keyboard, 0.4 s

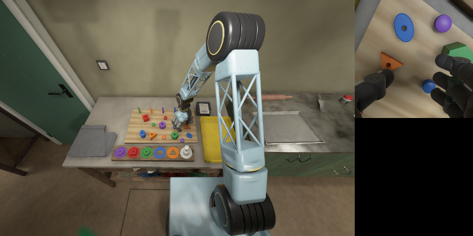R 41 831 592, -1 100 -1, -86 -2 -51, 59, tips 0 -42 175, 30 40 178, 0 40 178, -30 40 178. Base. Camera 925, 0 78 62, 100 0 0

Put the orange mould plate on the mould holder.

> d30 f14 w22 x1
